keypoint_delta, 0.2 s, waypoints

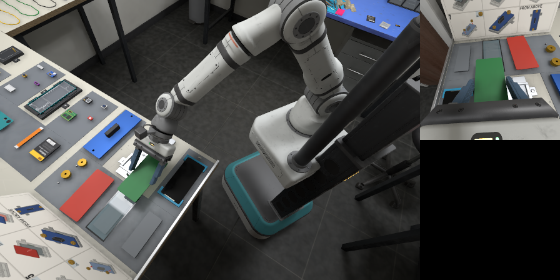R -159 637 264, -39 69 -61, -84 0 53, 72. Base. Camera 700, 6 85 52, 100 -7 0

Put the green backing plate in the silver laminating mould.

R495502556495500502504500497 B500500500
